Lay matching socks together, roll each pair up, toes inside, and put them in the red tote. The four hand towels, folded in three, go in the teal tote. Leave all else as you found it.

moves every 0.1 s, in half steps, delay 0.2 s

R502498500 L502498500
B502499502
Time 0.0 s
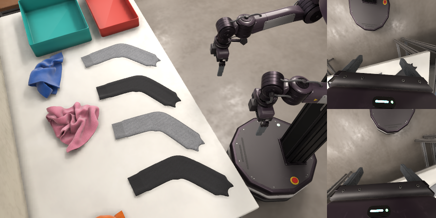C557 R559754475500600500502500400110e647694495 L583738391500600500503500400110e672689382

B508498506
B517497512
B525495518
B533493523
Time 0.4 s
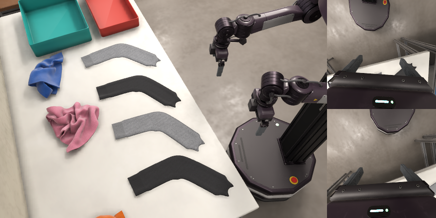C557 R557754475500600500504500400110e645694495 L582737391500600500504500400110e671690383

L496502501 B539492528
B545491532
B549490535
B552490538
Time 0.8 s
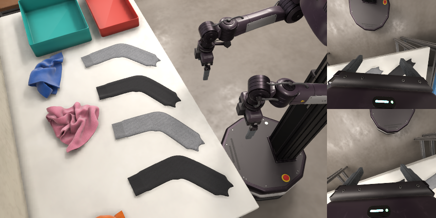C557 R539754469500600500511500401110e628694496 L570738387500600500511500401110e661690385

B553490539
B554489540
B554489539
B552490538
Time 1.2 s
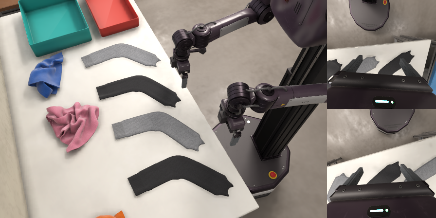C557 R512754458500600500523500403110e599694495 L553738380500600500523500403110e644690389

B548491535
R504498499 B544491532
B539492527
B532493523
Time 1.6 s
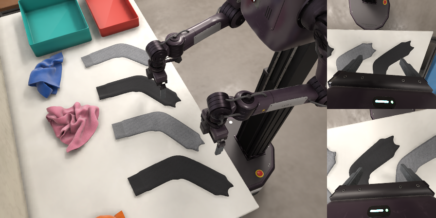C557 R489754444500600500534500406110e570694491 L537738371500600500534500406110e628689391

B524495518
B516496512
B508498506
hold
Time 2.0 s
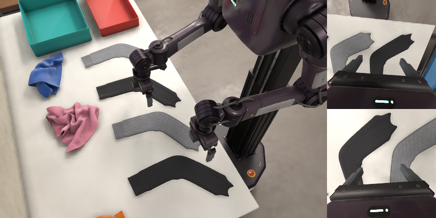C557 R475755434500600500540500408110e552694486 L529738365500600500540500408110e617689391

hold
hold
hold
hold
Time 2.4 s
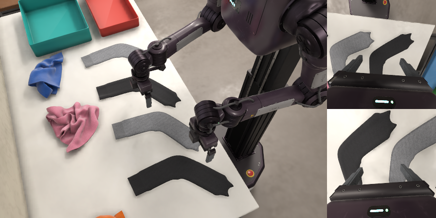C557 R475754434500600500540500408110e549694486 L529737365500600500540500409110e615689390

hold
hold
hold
hold
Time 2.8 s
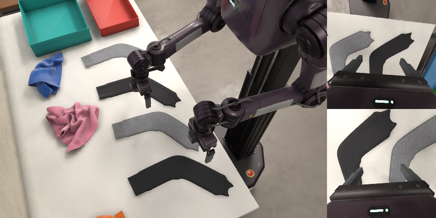C557 R474754433500600500540500408110e549694485 L528738365500600500541500409110e615690390

hold
hold
hold
hold
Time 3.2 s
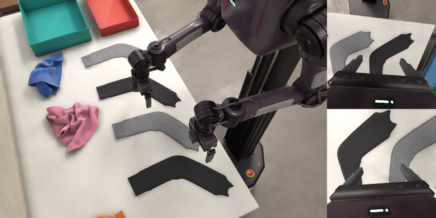C557 R475754434500600500540500408110e549694485 L529738365500600500541500409110e615689390

hold
B500501500
B501510499
B502523498
B502537498
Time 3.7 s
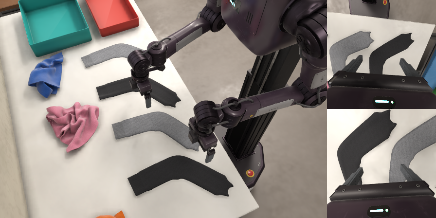C557 R475754434500600500540500408110e549694485 L529738365500600500541500409110e615690390

B502545498
B503547497
B503542497
B502532498
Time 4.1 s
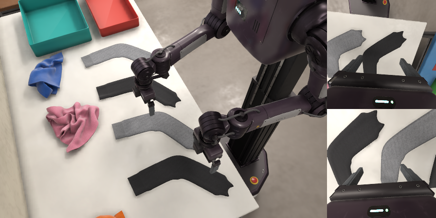C557 R481754418500600500540500408110e556694467 L534738349500600500540500408110e621689372

B501518499
hold
hold
hold
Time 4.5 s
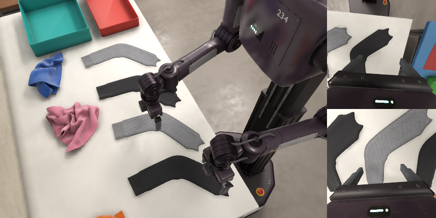C557 R485754406500600501539501408110e559694458 L538738337500600501539501408110e624690362

hold
hold
hold
hold
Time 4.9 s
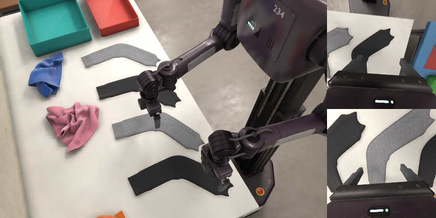C557 R484754409500600500539500408110e559694459 L537737339500600500539500408110e624690363

hold
hold
R502498502
Re498506500 L502506500e498506500
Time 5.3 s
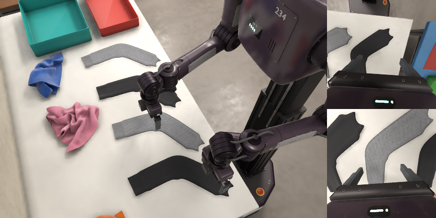C557 R485754408500600500539500408110e559694459 L538738338500600500539500408110e624690363

Re498516502 L502516498e498516500
Re498524502 L502522500e498526500
Re496528501 L502524500e498530500
Re496528501 L502524502e498528500
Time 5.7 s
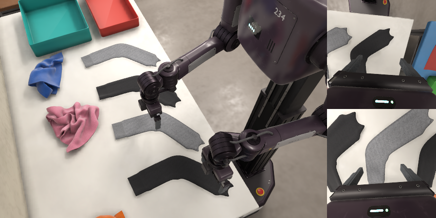C557 R485754408500600500539500408110e559695459 L537739338500600500539500408110e624691363

L502518502e498522500
L502508500
R502500500
hold
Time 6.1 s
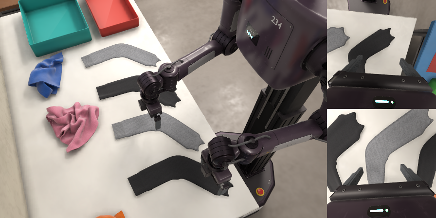C557 R485754408500600500539500408110e559701460 L537745339500600500539500408110e624697363

hold
hold
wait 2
Re505500489
hold
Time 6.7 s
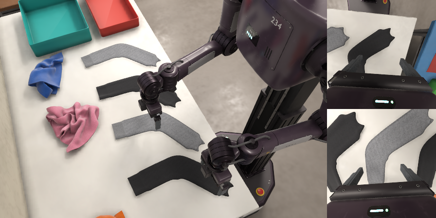C557 R485754408500600500539500408110e559701460 L537745338500600500539500408110e624697363

Re503500486
hold
Re498500481
hold
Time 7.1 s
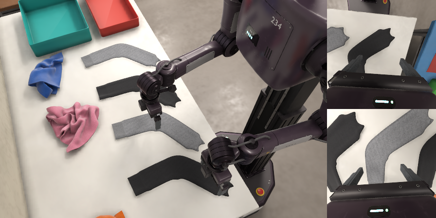C557 R485754408500600500539500408110e560701457 L537745338500600500539500408110e624697363

Re492500480
Re489500475
Re487500477
Re486498479
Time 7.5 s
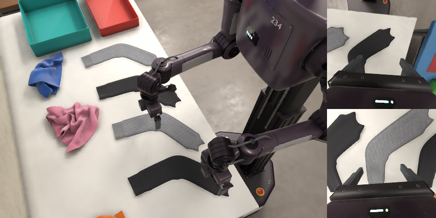C557 R485754408500600500539500408110e559701454 L537745338500600500539500408110e624697363

Re485498476
Re483498476
Re483496474
Re482496471
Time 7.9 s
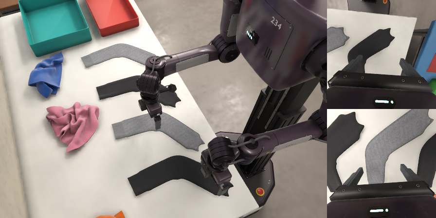C557 R485754408500600500539500408110e557701450 L537745338500600500539500408110e624697363

R501500494500500500460e479496475 L502502502500502500460
R500504480500500500460 L503508505500510500460
R498510461500498500460 L505516505500518500460
R496514442 L507524508500526500500
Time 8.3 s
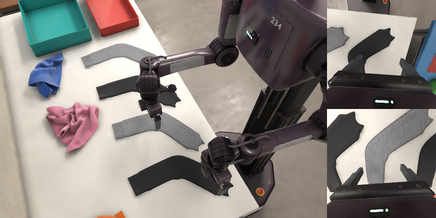C557 R485754407500600500539500408110e554700444 L537745339500600500539500408110e624697363

R497516430498498500460 L506528510500532500500
R498518426498498500460 L506530511500534502460
R498518424500498500461 L506532510500534502460
R498518426 L506530510500534500467
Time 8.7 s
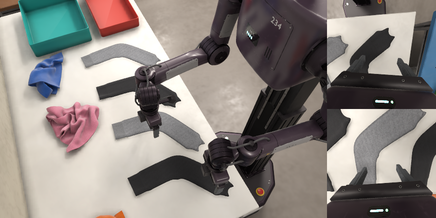C557 R484758395500600500540500408079e544699447 L538750340501600500521500402087e625697363

R498518424498498500500 L508530510500532500500
R498518424 L508530510500532500500
R498516424498498502500 L508532512500534500500
R498516426 L506530511500534500500
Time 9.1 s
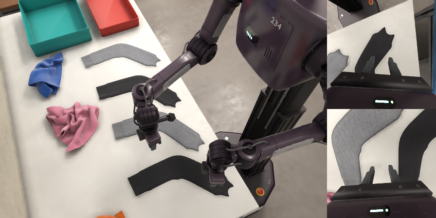C557 R483762378501600501541501409040e532695444 L539757342500600500495500400040e627696361

R498516424498498502500 L506530510500534500500
R498516424498496500500 L506530510500532502500
R497514430 L506528510500530502500
R497510446 L506520510502524500500
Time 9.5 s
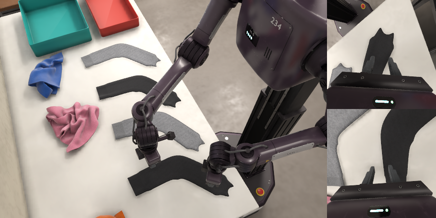C557 R483767362500600501542500409040e524689433 L541764344501600500469500405040e628696357

R499506465 L505512507500516500500
R501502486 L503506507500508500500
hold
R501498504500500502500
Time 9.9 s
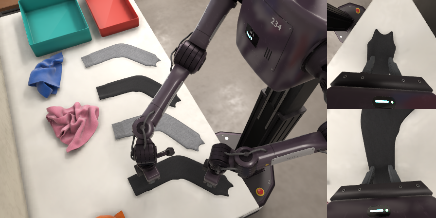C557 R482770349501600500544500410040e520680420 L541769345500600500452500412040e628696352

hold
hold
hold
hold
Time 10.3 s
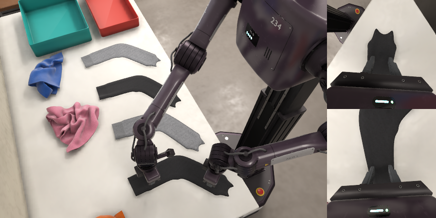C557 R482770349500600500544500410040e520680420 L541770346500600500451500413040e628696353

R503496503 L501498504
R505494505
R503496505
L502498502
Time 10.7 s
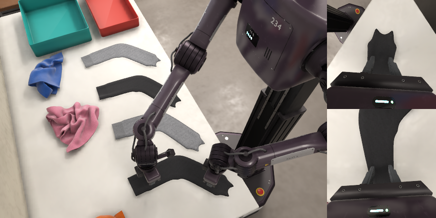C557 R482770349500600500544500410040e520680420 L541770346500600500452500413040e628696353

hold
hold
Re489488494
Re484482490
R499498504e484480488
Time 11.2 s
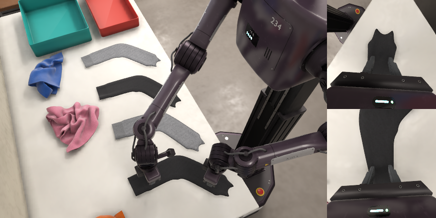C557 R482769349500600500544500410040e521680420 L542770346500600500452500413040e628696353

R501510506e490482488 L500510500
R499520506498498500500 L500522500
R501518504 L502518500
hold
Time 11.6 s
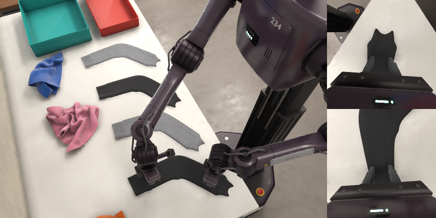C557 R482772349500600500544500410040e518676418 L541772346500600500452500413040e628696351

R501498504
hold
hold
hold
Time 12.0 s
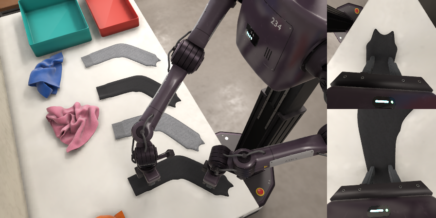C557 R482773349500600500544500410040e518676417 L542773346500600500452500413040e628696351

L500498502
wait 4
Re498502498
hold
R502498502e498506500
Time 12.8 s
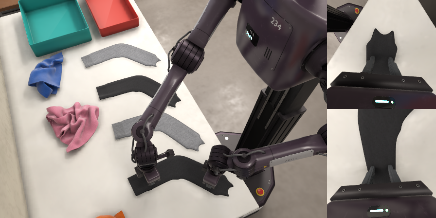C557 R482773349500600500544500410040e518676418 L541773346500600500452500413040e628696351

Re500506500
hold
Re498504500 Le498508500
hold
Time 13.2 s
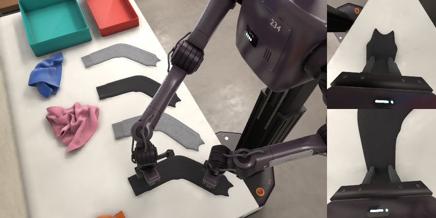C557 R482773349500600500544500410040e518678418 L541773346500600500452500413040e628698351

Re498510502 Le499510506
hold
Re498510502 Le498512508
hold
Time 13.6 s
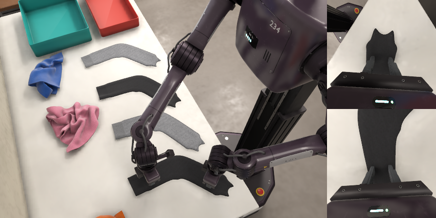C557 R481773349500600500544500410040e518680419 L541773346500600500452500413040e628699352

Re500512502 Le498512508
hold
Re498512502 Le498512508
hold
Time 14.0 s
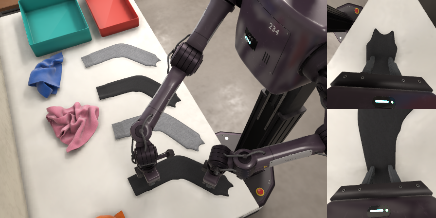C557 R482773349500600500544500410040e518682420 L541773346500600500451500413040e628701353

Re498512500 Le498514508
R502496502
Re498512500 Le496516509
hold
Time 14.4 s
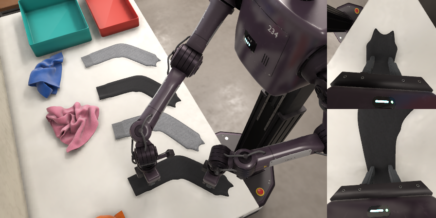C557 R482773349500600500544500410040e518685421 L541773346500600500452500412040e628703355

Re498512500 Le498514508
hold
Re500512498 Le498514508
hold
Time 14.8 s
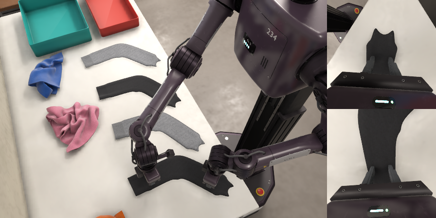C557 R482773349500600500544500410040e517688422 L541773346500600500452500413040e628705356

Re498510498 Le496514507
hold
Re498512498 Le496514507
hold
